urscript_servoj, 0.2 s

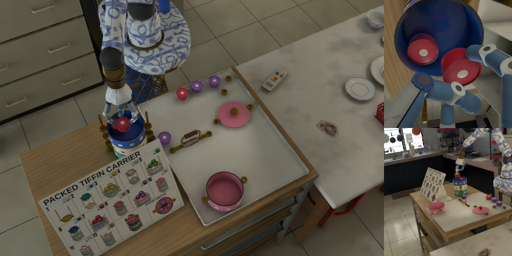R joints 33 17 -1 110 4 41 -11, 454 -257 221, 20 -9 -98, 88 -42 22, 48, tips 0 28 102, 31 15 148, -30 16 148. Torso joints 581. Base. Camera 1308 -420 1419, -49 25 -84, 46 89 -1
servoj([0.5767, 0.3017, -0.0243, 1.9132, 0.0653, 0.7095, -0.1978])
rq_move(168)
set_thumb([0.000, 0.028, 0.102])
set_index([0.031, 0.015, 0.148])
set_middle([-0.030, 0.016, 0.148])
set_torso([0.581])
set_base([0.000, 0.000, 0.0000])

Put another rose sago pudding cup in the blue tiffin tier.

servoj([0.5809, 0.3371, -0.0194, 1.9226, 0.0698, 0.6554, -0.2242])
rq_move(195)
set_index([0.014, 0.012, 0.143])
set_middle([-0.014, 0.014, 0.143])
set_base([0.000, 0.000, -0.0001])
